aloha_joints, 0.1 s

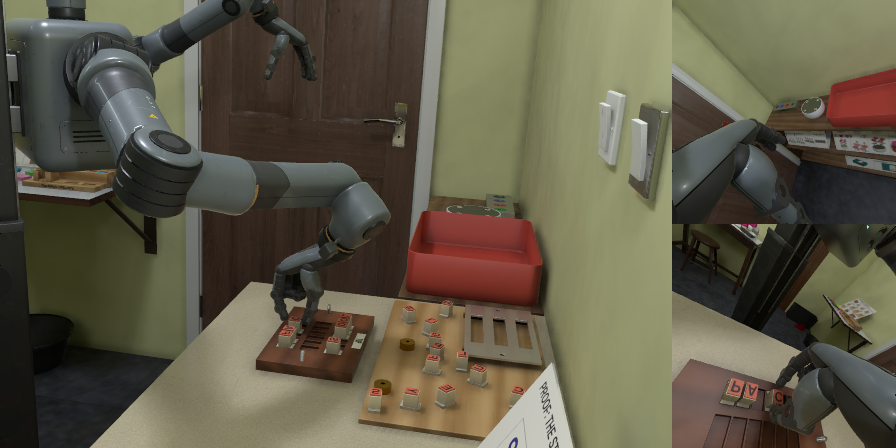R joints -18 70 1 115 103 -88 -99, 316 -374 48, -1 2 -100, -41 91 2, 12, tips 17 26 124, 25 66 125, 6 44 75, -13 40 66. L joints 66 60 -37 116 62 -98 60, 588 148 414, 0 0 -100, -100 0 0, 96, tips 17 13 122, 29 -106 123, 6 -107 125, -18 -107 121. Torso joints 670. Camera -250 -1318 506, 54 80 -26, 83 -55 5
[1.160, 1.039, -0.642, 2.029, 1.087, -1.708, 1.041, 1.00, 0.017, 0.013, 0.122, 0.029, -0.106, 0.123, 0.006, -0.107, 0.125, -0.018, -0.107, 0.121, -0.321, 1.214, 0.015, 2.007, 1.802, -1.537, -1.733, 0.13, 0.017, 0.026, 0.124, 0.025, 0.066, 0.125, 0.006, 0.044, 0.075, -0.013, 0.040, 0.066, 0.670]

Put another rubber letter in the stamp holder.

[1.160, 1.038, -0.643, 2.029, 1.086, -1.708, 1.041, 1.00, 0.017, 0.013, 0.122, 0.029, -0.106, 0.123, 0.006, -0.107, 0.125, -0.018, -0.107, 0.121, -0.331, 1.243, 0.047, 2.022, 1.839, -1.538, -1.715, 0.13, 0.017, 0.026, 0.124, 0.025, 0.066, 0.125, 0.006, 0.044, 0.075, -0.013, 0.040, 0.066, 0.670]
